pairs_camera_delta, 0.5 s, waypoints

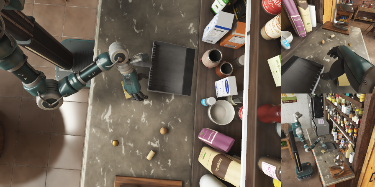R 21 -30 951, 50 10 86, -5 100 -8, 75, tips 15 2 125, 21 92 126, 4 91 125, -13 92 121, -27 94 107. Camera 1048, 1 -9 -100

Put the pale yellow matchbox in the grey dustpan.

position x=-105 y=+10 z=+28 rotation rx=+0.7 ry=-0.4 rz=-20.1 grip=+21 thumb thumb_x=+0 thumb_y=-14 thumb_z=-2 index index_x=+0 index_y=+14 index_z=-2 middle middle_x=+0 middle_y=+15 middle_z=+0 ring ring_x=+0 ring_y=+14 ring_z=+0 little little_x=+0 little_y=+11 little_z=-5
